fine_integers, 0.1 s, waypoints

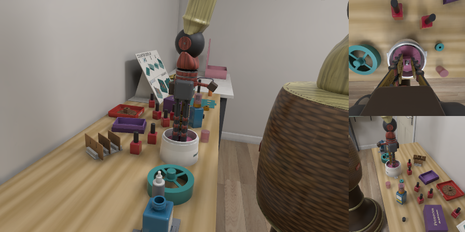R 435 84 83, 1 0 -100, 40 -92 0, 22. Base. Camera 94 646 382, 52 -78 -34, -82 -57 7
43454,8403,8300,-30755,-6375,-175,2176,0,0,0

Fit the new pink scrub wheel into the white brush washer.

43444,8417,8236,-30802,-6390,-150,4193,-10,20,0
